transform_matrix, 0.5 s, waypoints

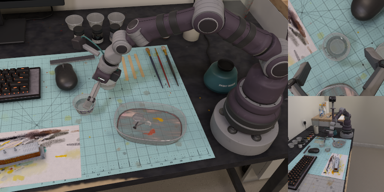R 369 186 76, 38 19 -91, 45 -89 0, 92. Camera -1 585 653, 32 -60 -74, -84 -53 7
matrix: 0.811 0.448 0.376 0.369 0.405 -0.894 0.192 0.186 0.422 -0.004 -0.907 0.076; gripper: 0.092

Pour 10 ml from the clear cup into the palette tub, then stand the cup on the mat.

matrix: 0.808 0.448 0.382 0.388 0.407 -0.894 0.188 0.196 0.426 0.004 -0.905 0.030; gripper: 0.082
